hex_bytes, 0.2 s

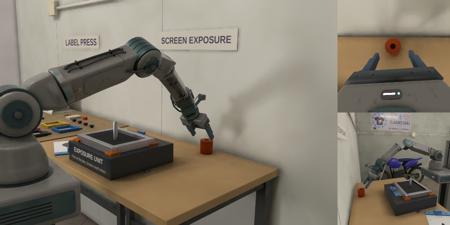R 148 355 1376, 40 78 47, 76 0 -65, 84. Camera 446, 0 19 98, 100 -1 0

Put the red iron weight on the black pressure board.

80380F85A8108067F13B9
